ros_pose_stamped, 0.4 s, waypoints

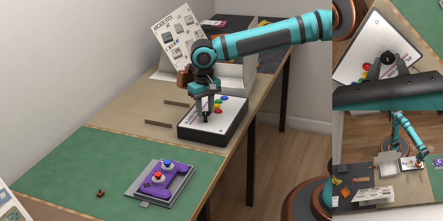R 481 359 950, 0 0 -100, 33 95 0, 37. Base. Camera -313 1335 1680, 62 -61 -49, -73 -68 -8
pose: {position: {x: 0.4813, y: 0.3595, z: 0.9503}, orientation: {x: 0.166, y: 0.986, z: 0.000, w: 0.001}}
gripper: {position: 0.0367}
base: {forward: 0.0000, left: 0.0000, turn_left: 0.000}

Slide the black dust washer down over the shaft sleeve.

pose: {position: {x: 0.4813, y: 0.3602, z: 0.9448}, orientation: {x: 0.166, y: 0.986, z: 0.000, w: 0.001}}
gripper: {position: 0.0309}
base: {forward: 0.0000, left: 0.0001, turn_left: 0.000}
